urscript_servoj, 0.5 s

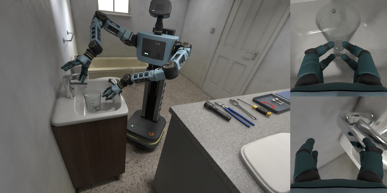R joints -46 136 31 105 -125 45 94, 631 -309 312, 74 -20 -64, -62 17 -77, 112, tips 19 -66 131, 19 66 131, -19 66 131, -19 -66 131. L joints 74 1 -111 80 -152 31 -26, 484 -196 113, 44 -62 -64, -82 -57 -1, 16, tips 19 15 131, 19 -17 131, -19 -17 131, -19 15 130. Torso joints 687. Camera 1171 380 695, -79 -30 -54, -41 90 11
servoj([-0.8066, 2.3807, 0.5457, 1.8395, -2.1864, 0.7797, 1.6362]) # right
rq_move(0) # right
set_thumb([0.019, -0.066, 0.131]) # right
set_index([0.019, 0.066, 0.131]) # right
set_middle([-0.019, 0.066, 0.131]) # right
set_ring([-0.019, -0.066, 0.131]) # right
servoj([1.2904, 0.0237, -1.9313, 1.4009, -2.6552, 0.5333, -0.4617]) # left
rq_move(219) # left
set_thumb([0.019, 0.015, 0.131]) # left
set_index([0.019, -0.017, 0.131]) # left
set_middle([-0.019, -0.017, 0.131]) # left
set_ring([-0.019, 0.015, 0.130]) # left
set_torso([0.687])

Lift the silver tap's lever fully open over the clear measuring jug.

servoj([-0.7673, 2.3774, 0.5470, 1.8442, -2.1362, 0.7879, 1.5920]) # right
servoj([1.2912, 0.0212, -1.9328, 1.3987, -2.6512, 0.5340, -0.4632]) # left
rq_move(253) # left
set_thumb([0.019, 0.000, 0.125]) # left
set_index([0.019, 0.008, 0.119]) # left
set_middle([-0.019, 0.007, 0.120]) # left
set_ring([-0.019, -0.007, 0.119]) # left
